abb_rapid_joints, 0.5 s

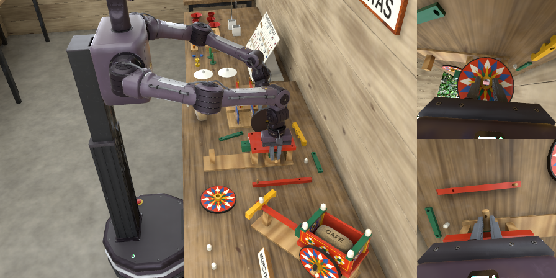R joints 85 26 -106 54 -73 7 30, 610 -238 87, 0 0 -100, -100 0 0, 14. L joints 71 21 -89 54 -45 35 38, 611 -18 124, -1 -81 -59, 100 0 -1, 26. Torso joints 803. Base. Camera 326 -1441 1153, 1 79 -62, 100 -6 -5
T_ROB_R: MoveAbsJ [85.3,25.7,-105.9,53.8,-72.5,6.7,29.6], vmax, fine, tool0;
T_ROB_R: g_MoveTo 14.1;
T_ROB_L: MoveAbsJ [71.1,21.3,-88.6,53.6,-45.0,35.4,37.7], vmax, fine, tool0;
T_ROB_L: g_MoveTo 26.5;
Set_torso [802.6];
Set_base [0.0,0.0,0.0];

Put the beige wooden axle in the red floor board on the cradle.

T_ROB_R: MoveAbsJ [85.3,25.8,-105.9,53.9,-72.5,6.7,29.6], vmax, fine, tool0;
T_ROB_R: g_MoveTo 0.0;
T_ROB_L: MoveAbsJ [67.9,18.1,-90.5,47.2,-42.0,37.0,34.8], vmax, fine, tool0;
T_ROB_L: g_MoveTo 0.2;
